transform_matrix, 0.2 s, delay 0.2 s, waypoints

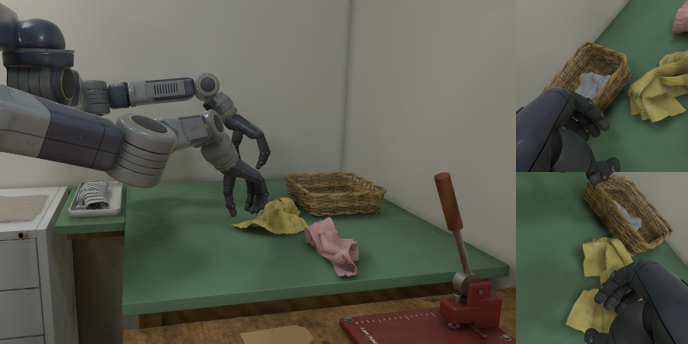R 478 339 52, 1 5 -100, 78 63 4, 31, tips 15 24 124, 21 70 125, 4 70 126, -12 71 121, -27 73 110. L 499 522 123, 4 -1 -100, -99 14 -4, 34, tips 15 -22 124, 21 -71 125, 4 -71 125, -12 -72 122, -28 -74 110. Base. Camera 471 -773 385, 4 98 -21, 100 -4 2
right matrix: -0.630 0.777 0.007 0.478 0.776 0.629 0.052 0.339 0.036 0.038 -0.999 0.052; gripper: 0.031; thumb: 0.015 0.024 0.124; index: 0.021 0.070 0.125; middle: 0.004 0.070 0.126; ring: -0.012 0.071 0.121; little: -0.027 0.073 0.110
left matrix: -0.138 -0.990 0.039 0.499 -0.990 0.138 -0.011 0.522 0.006 -0.041 -0.999 0.123; gripper: 0.034; thumb: 0.015 -0.022 0.124; index: 0.021 -0.071 0.125; middle: 0.004 -0.071 0.125; ring: -0.012 -0.072 0.122; little: -0.028 -0.074 0.110
base: 0.000 0.000 0.000

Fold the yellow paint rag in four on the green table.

right matrix: -0.610 0.792 0.013 0.483 0.791 0.609 0.054 0.353 0.035 0.043 -0.998 0.032; gripper: 0.032; thumb: 0.015 0.023 0.124; ring: -0.013 0.072 0.121; little: -0.027 0.074 0.110
left matrix: -0.135 -0.990 0.038 0.499 -0.991 0.134 -0.009 0.523 0.003 -0.039 -0.999 0.123; little: -0.027 -0.074 0.110
